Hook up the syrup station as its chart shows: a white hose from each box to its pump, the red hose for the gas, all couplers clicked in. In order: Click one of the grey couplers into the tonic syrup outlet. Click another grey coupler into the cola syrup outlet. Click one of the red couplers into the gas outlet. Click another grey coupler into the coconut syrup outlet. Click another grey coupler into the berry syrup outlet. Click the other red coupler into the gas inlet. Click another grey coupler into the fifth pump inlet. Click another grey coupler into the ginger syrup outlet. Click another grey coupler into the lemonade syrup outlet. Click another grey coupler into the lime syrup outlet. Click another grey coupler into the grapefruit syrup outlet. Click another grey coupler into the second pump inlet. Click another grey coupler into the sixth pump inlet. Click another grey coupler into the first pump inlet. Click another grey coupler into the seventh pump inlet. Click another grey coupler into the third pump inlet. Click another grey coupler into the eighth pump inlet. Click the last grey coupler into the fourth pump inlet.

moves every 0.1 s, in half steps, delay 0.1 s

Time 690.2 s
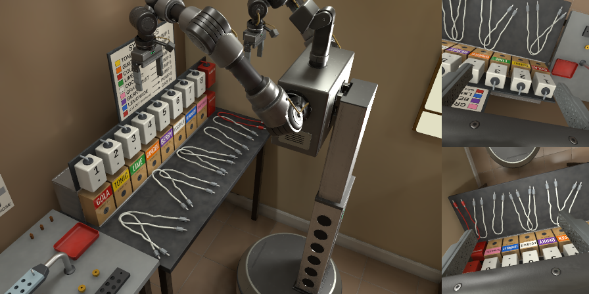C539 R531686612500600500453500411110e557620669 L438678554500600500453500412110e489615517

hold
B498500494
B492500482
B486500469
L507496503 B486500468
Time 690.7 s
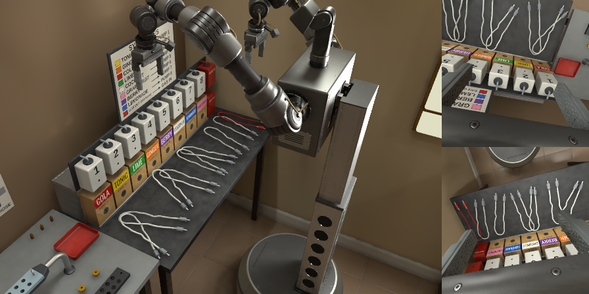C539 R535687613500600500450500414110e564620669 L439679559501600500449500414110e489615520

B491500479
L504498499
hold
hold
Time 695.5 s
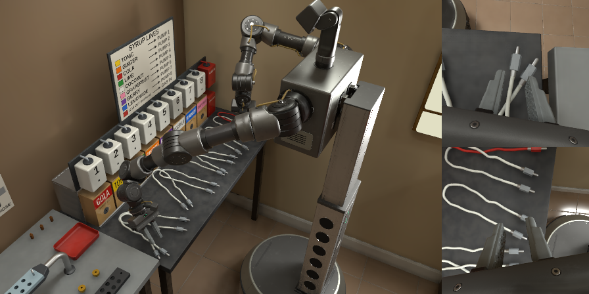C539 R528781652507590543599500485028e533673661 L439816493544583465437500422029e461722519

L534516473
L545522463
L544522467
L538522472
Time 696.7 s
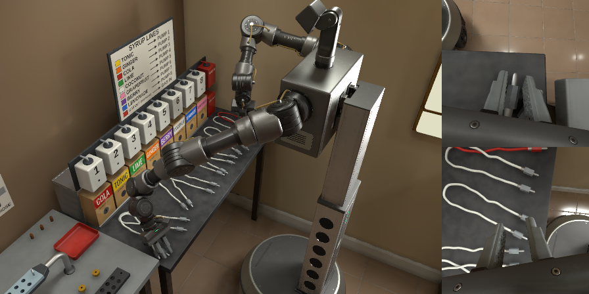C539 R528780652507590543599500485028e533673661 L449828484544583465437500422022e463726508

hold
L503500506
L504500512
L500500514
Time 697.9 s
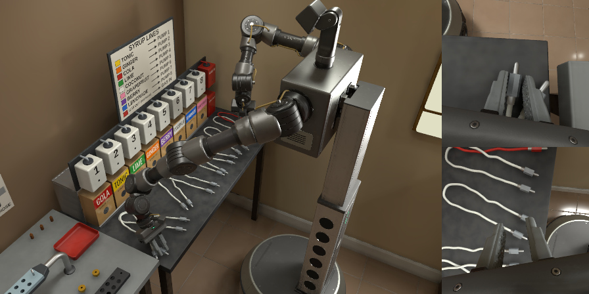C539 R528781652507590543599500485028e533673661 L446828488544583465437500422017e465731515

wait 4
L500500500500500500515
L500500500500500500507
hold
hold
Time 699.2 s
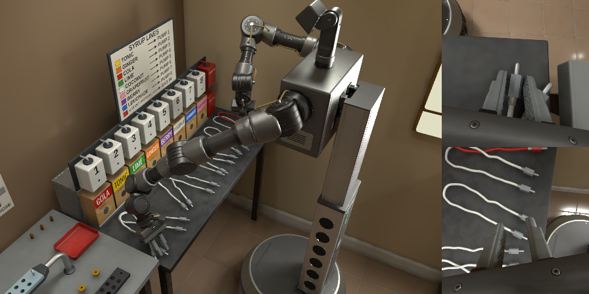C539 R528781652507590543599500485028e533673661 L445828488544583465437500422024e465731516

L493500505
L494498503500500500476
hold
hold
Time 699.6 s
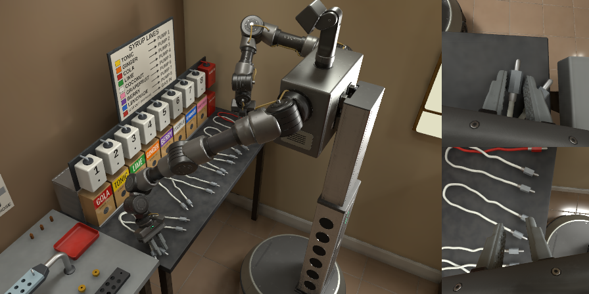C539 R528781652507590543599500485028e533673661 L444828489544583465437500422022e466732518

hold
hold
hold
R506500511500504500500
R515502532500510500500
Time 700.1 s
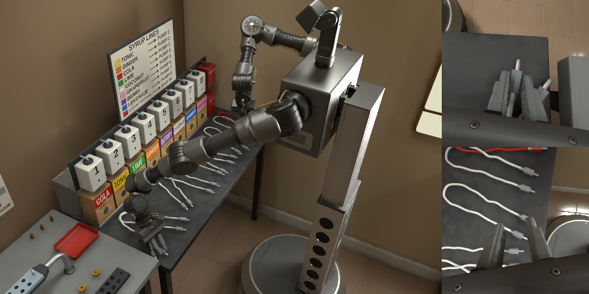C539 R528781652507590543599500485028e533673662 L444828489544583465437500422017e466732518

R527508559498528502500
R536518578492554503500
R539526585487578506500
R539532585481590511500e583520627
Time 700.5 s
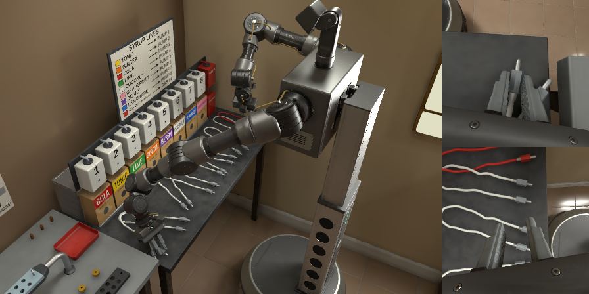C539 R534783665517592535590500456028e541675677 L444828489544583465437500422017e466732518

R536538580484594513500e591532620
R535542576489596510500e593554608
R535548574498598500500
R535552570506594487500 L500500500
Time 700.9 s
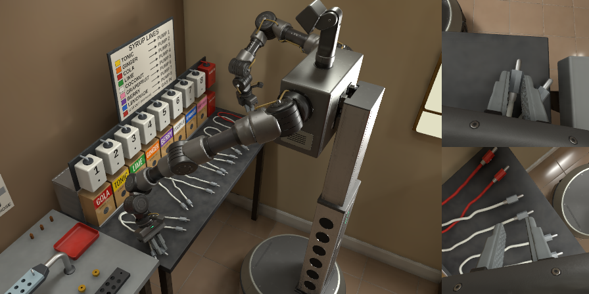C539 R540790678526595516554500416028e553681694 L444828489543583465437500422017e466732518

R530556566508592473500
R527558561505590463500
R527564561501588464500
R527574561498580472500e483602464
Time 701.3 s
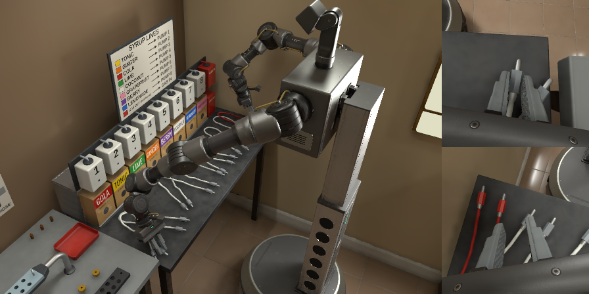C539 R546802691549587494489499401028e556700696 L444828489544583465437500422017e466732517

R525578557498560484500
R517572544499534494500
R510552527
R504528512
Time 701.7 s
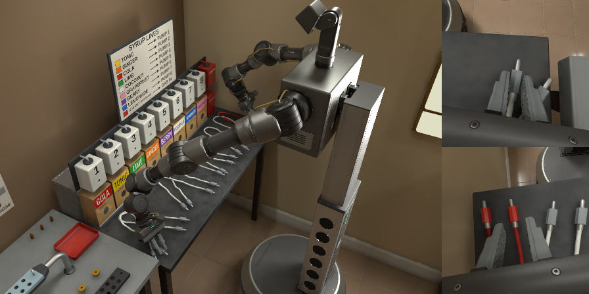C539 R550815700552582478461499408028e554717689 L444828489544583465437500422017e466732518

hold
hold
hold
R517512493502502500500
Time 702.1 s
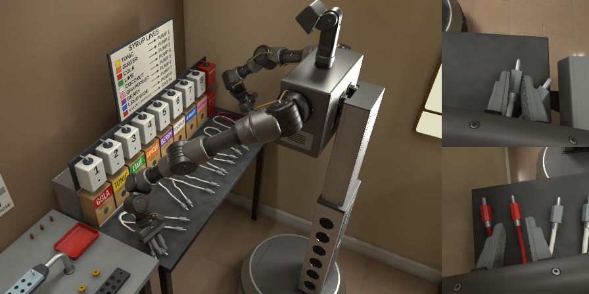C539 R550816700552583478462500408028e554718688 L444828489544583465437500422017e466732518

R532524487
R540534484
R532534487500502502500
R519536491
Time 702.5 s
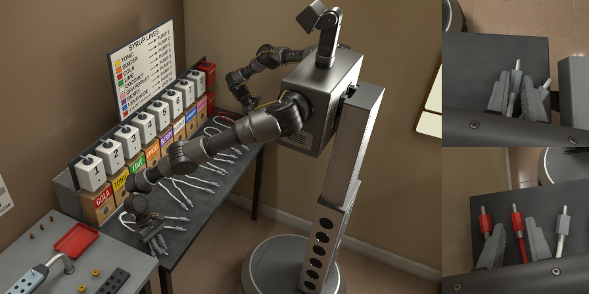C539 R555821698552583479461501408028e558719692 L445828489544583465437500422017e466732518

R510536497
R502528498
R500518500500500500472
R498508500
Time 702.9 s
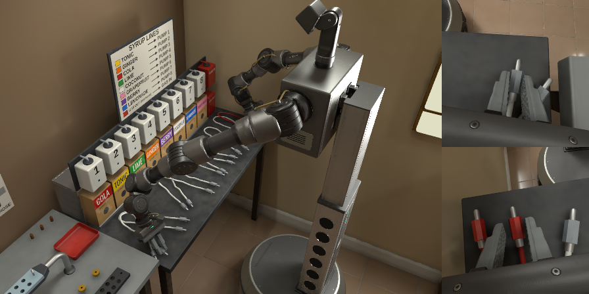C539 R557827697551583478460500408028e560723691 L444828489544583465437500422017e466732518

hold
hold
hold
hold
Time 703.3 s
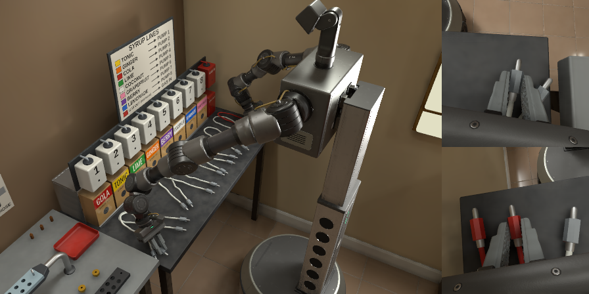C539 R557828697551583478460500408017e559725690 L444828489544583465437500422017e466732518

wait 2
L505478505
R500498500 L508452515
R500496500 L510412529
R502494500 L514384538e463376427
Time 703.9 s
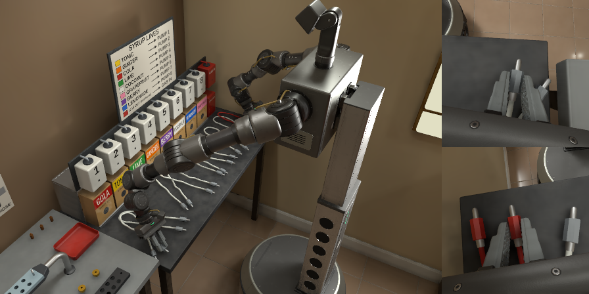C539 R557827697551583478460500408017e559724690 L445823491543583465437499422017e463727514

R502492500 L513364549500506500500e467360444
R500492500 L514364553500516498500e476362477
R498492500 L512378553500540500500e483376496
R498492498 L507400549500560500500e488400514
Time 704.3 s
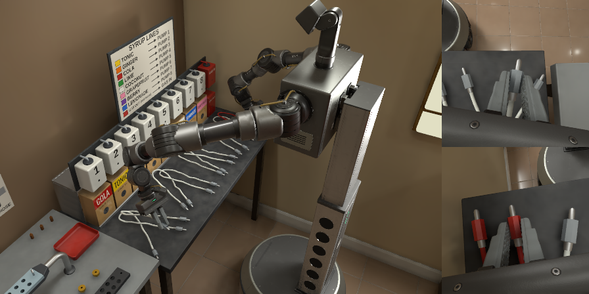C539 R557826697551583478460500408017e560723691 L447796501538583460429499430017e457697503

R500490498 L499426549502576502500
R499488496500502500500 L491450550506582501500
R499488496500504500500 L482474555510584502500
R497490492500506500500 L477494560510584502500
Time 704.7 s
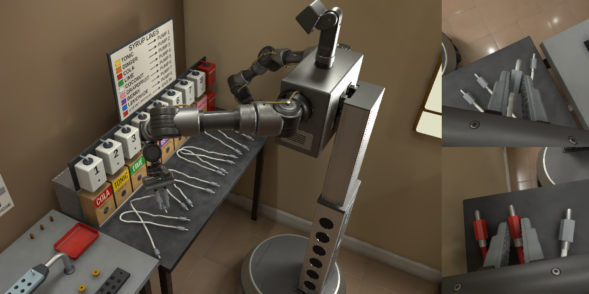C539 R557824697551583478460500409017e560722692 L447786509517585450405500468017e456686505

R497492490500506500500 L473508563510584501500e498484531
R494494489500506500500 L473516563510584499500e498494529
R495500491500506500500 L471518563510584499500e499500520
R495502491500506500500 L471518563508586499500
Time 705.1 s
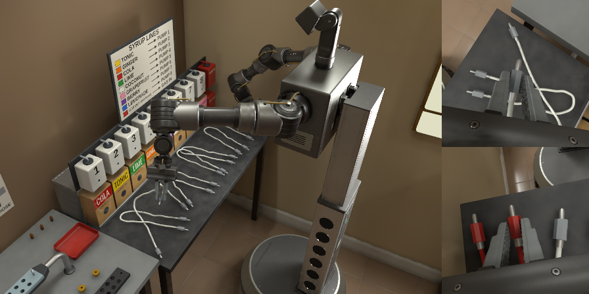C539 R556823695550583476456500410017e561720694 L441788522487588455404500528017e455683512

R497506490500504500500 L470522559504586499500
R497506492500504500500 L470524559500586500500e500522498
R499508496 L468528557498586502500e498538484
R500508498 L467534551497584507500e500556462
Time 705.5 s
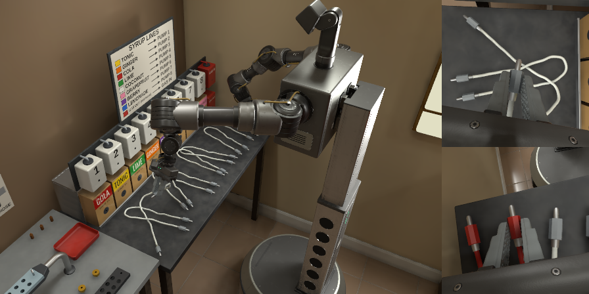C539 R555824694549583474453500412017e561722693 L435792533466589469434500575017e455687513

R498506498 L464540544497584508500e505564441
R497506496 L463544536498584510500e512570417
R499506496 L460548528499586510500e519554408
R500506498 L459552522500584512500e519536410
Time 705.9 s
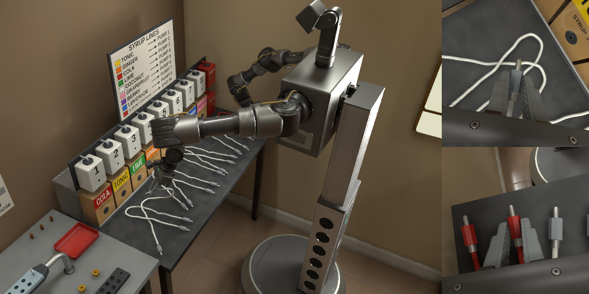C539 R555826693549583474453500412017e560723692 L429799541451587487476500597017e456696505

R500504500 L454554519501584510500
R500504500 L448556520503582508500e524536428
R500504500 L427556527505572505500e522554454
R500506500 L412556533505556505500e518568485
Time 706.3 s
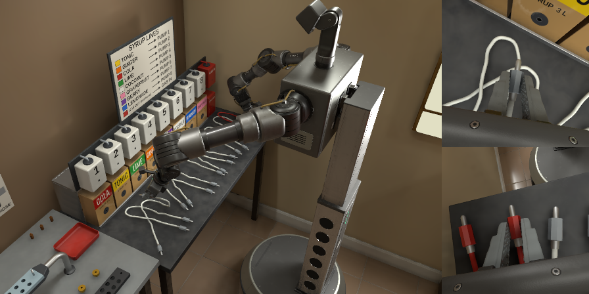C539 R555826693549583474453501412017e560724691 L418811546448584518533501594017e461705490

L414542533505532503500
R500506502 L433524528502514502500
L462506518
hold
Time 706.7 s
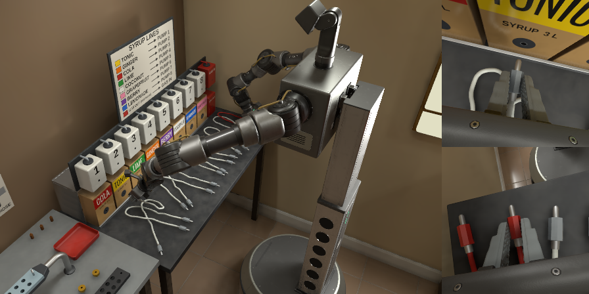C539 R555827693549583474453500412017e559725690 L405816551450583527547500588017e461713494

hold
L500500498
R500498498
hold
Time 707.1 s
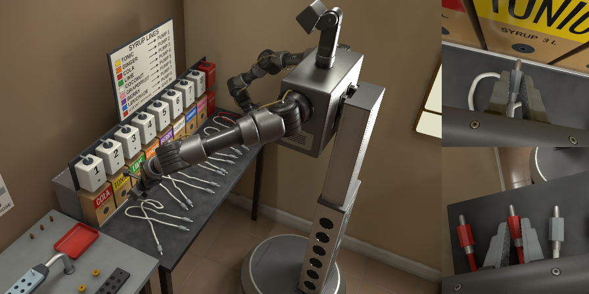C539 R555827693549583474453501412017e559725690 L405816551450583527547500589017e461713495

hold
hold
L495500507
R500500500 L490500512500500502500
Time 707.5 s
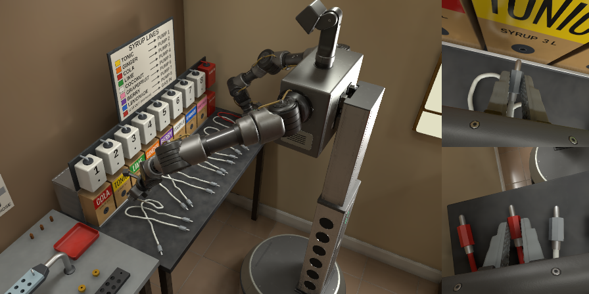C539 R555827693549583474453501412017e560725690 L404816551450583526547500589017e461713495

L488500512
L489500508
L491500505
R500500500500500500514 L489500506
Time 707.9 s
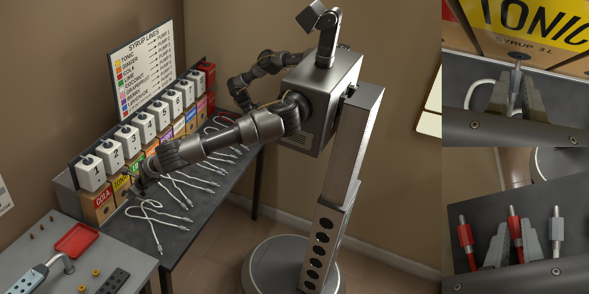C539 R555827693549583474453500412017e560725690 L403817553450582527547500588017e461713497

R500500500500500500512 L487498506
L487498508
L491498505
hold
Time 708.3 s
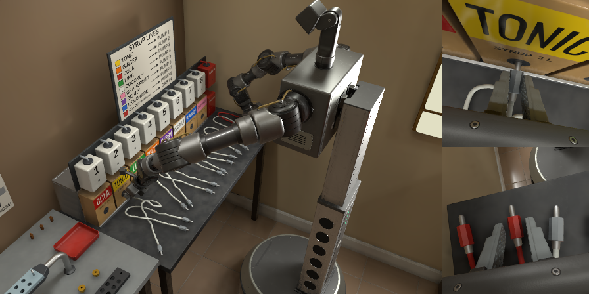C539 R555827693549583474453500412029e559725690 L400816554450582526547500588017e460714499

hold
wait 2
R500500500 L491500505
L485500508
L481500511
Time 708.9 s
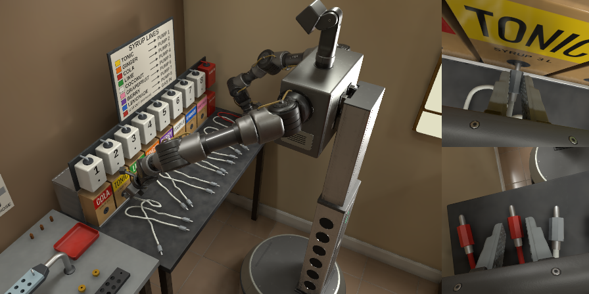C539 R555827693549583474453500412029e559725690 L400816554450582526547500588017e460714500

L481500511
L481500511
L481500511
L483500511
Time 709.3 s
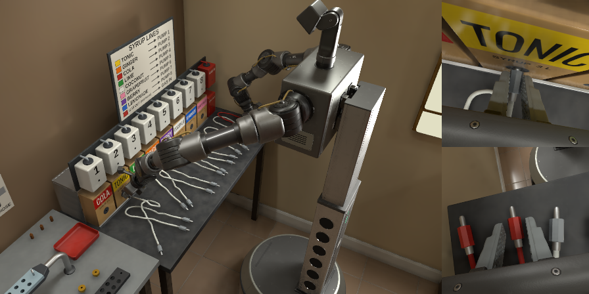C539 R555827693549583474453500412029e559725690 L398816555450583526547500588017e460715502

L489500508
L496500503
L504500499
L506500499
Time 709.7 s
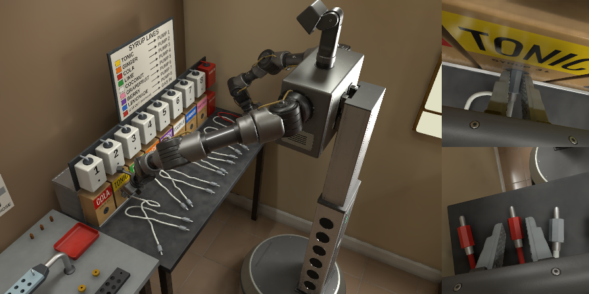C539 R555827693549583474453500412029e559725690 L398816555450583526547500588017e460715502

hold
hold
L506500501500502500515
L506500501500502500512
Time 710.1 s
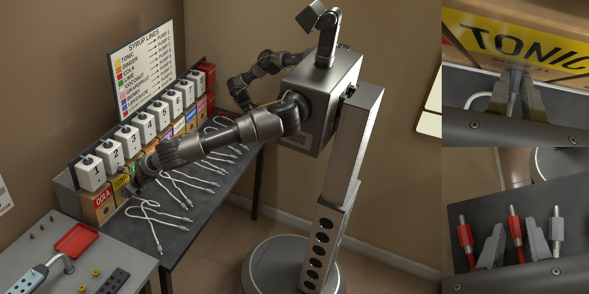C539 R555827693549583474453501412029e560725690 L398816555449582526546500589017e460715501

hold
hold
L502496498
R498498500 L513482492
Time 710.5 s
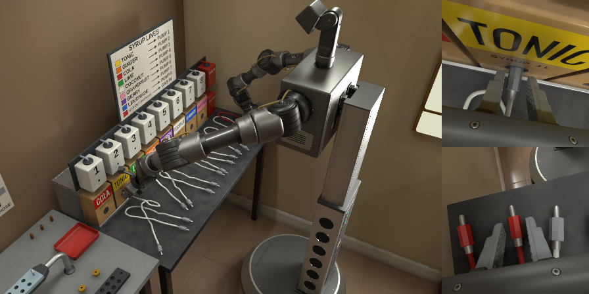C539 R555827693549583474453500412029e560725690 L399816555450582527547500588029e460714500

R496494501 L530466481500498500500
R496490503 L556446466500486500500
R496488503 L574438455500470498500
R494486503 L576444454499444494500e501462467
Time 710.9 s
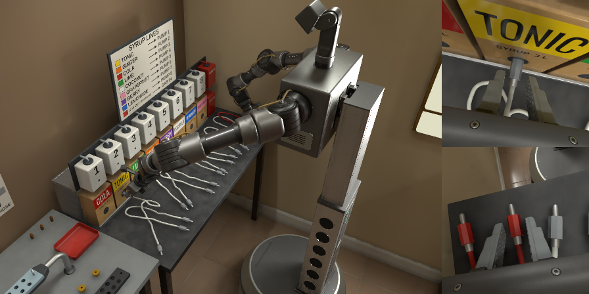C539 R554827693549583474453500412029e559724690 L404811552449582525545500590029e461710493

R490484503 L563458462499420490500
R489482506 L550472470498406486500
R487480506 L543478475500402484500
R486476504500502500500 L541482474501400482500
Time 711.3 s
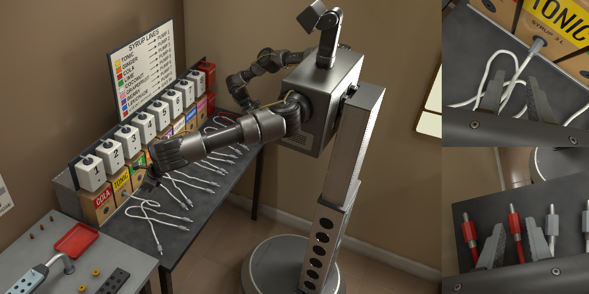C539 R553824694549583474453501412029e558722690 L417802545447585502502499600029e460705492

R486470500500504500500 L542484472505400479500e485492577
R486468498500510502500 L546486469507398481500e485470573
R485468496500516502500 L546486469508398485500e485454565
R486472498502520502500 L546488471505398491500e488450558
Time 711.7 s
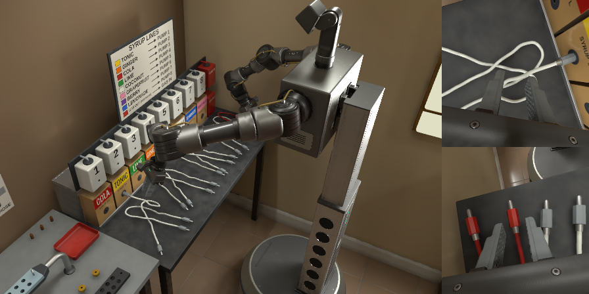C539 R550818694548584473450500414029e559718693 L425799539468592475436499577029e457702508

R483472496502520502500 L546490471501398496500e493460548
R481472495500520500500 L546496471498398498500e495478547
R480474491498520498500 L546502469492398499500e499490545
R478482487495520497500e484494488 L546506469486400498500e498496555
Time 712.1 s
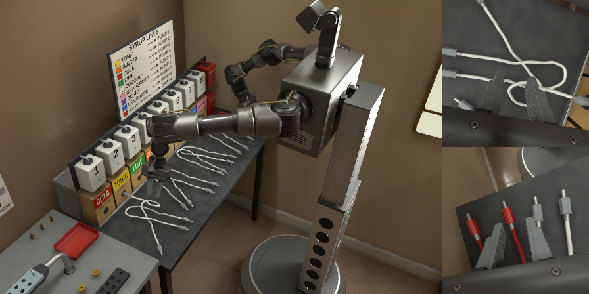C539 R547813694543584467439501421029e560714695 L434798534491593463403500522029e456697516

R478492487495518497500e477504481 L544510471479402497500e500508555
R478502489495514497500e476508475 L543514473477402495500e505522550
R480510491498510498500e478512475 L543518473478404491500e506538538
R484514490 L541522474480404489500e510548529
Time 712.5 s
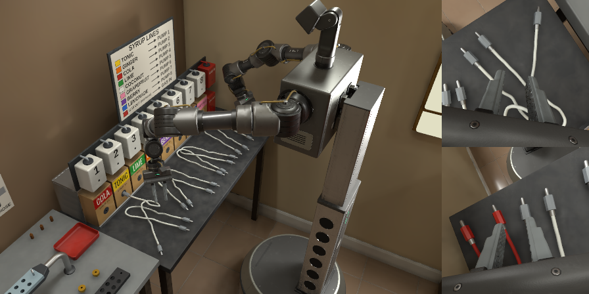C539 R542811691541582460431500428029e556715691 L442800528520587455409500459029e456700525

R487516492 L541528474486404488500e508556511
R491516495 L542544472490408489500e510558486
R495514497 L544558469495416491500e513560462
R500512498 L537564474497444494500
